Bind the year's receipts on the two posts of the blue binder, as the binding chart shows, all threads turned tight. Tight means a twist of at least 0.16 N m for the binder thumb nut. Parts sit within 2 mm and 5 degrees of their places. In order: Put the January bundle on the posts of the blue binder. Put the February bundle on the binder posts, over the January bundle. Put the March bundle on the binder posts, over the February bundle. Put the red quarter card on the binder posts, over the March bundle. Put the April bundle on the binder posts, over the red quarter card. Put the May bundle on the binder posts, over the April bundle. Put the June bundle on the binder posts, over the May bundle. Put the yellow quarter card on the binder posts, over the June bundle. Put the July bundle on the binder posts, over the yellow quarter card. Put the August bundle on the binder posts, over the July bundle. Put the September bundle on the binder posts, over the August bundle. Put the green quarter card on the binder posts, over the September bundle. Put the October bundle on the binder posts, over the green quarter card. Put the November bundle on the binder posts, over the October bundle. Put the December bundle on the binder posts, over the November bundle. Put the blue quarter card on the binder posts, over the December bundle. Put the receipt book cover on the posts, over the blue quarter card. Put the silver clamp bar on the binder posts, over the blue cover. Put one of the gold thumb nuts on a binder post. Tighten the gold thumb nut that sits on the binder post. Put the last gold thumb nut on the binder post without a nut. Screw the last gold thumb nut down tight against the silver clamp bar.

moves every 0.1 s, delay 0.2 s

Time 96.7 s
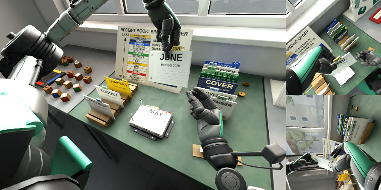C544 R531572318450457575563540566019t515530625i523564625m506564625r490540566l478539559e601567219 L515551344491589455437460434000t515460624i523446626m505447625r490458556l478458551e429530325 E538536

R490489514t500505499i500499500l501500500
R491492512499501501500t500503500i500499500m500498500
R493493510t500504499i500499500
R494494509t501509498i500496499m500496499r500500497l500500498
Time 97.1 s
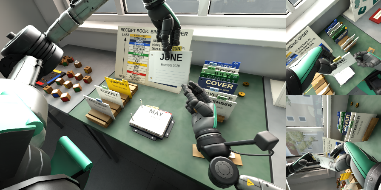C544 R528569322451457576562544565017t515531625i523563625m506563625r490540566l478539559e599566223 L515551344490589455437460434000t515460624i523446626m505447625r490457556l478458551e429530325 E538536

R496495506t500504500i500496500m500496500r499500500l500500501
R498498503i500496501m500496501r500500501l500500501
Rt499500501i500497501m500496501
R500499500t499503500i500495500m500495500
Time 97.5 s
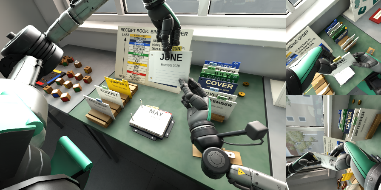C544 R525566326452457576562545564006t516538624i523560625m506559625r490540565l479539559e597566227 L515551344490589455437460434000t515460624i523446626m505447625r490457556l478458551e429530325 E538536

Ri500493499m500494499
Rt500504500m500497499
Rt501505499i500498499r500500499
Rt502514495i499495498m499495497r500500497l500500498 Lt502484494i499509497m501508496
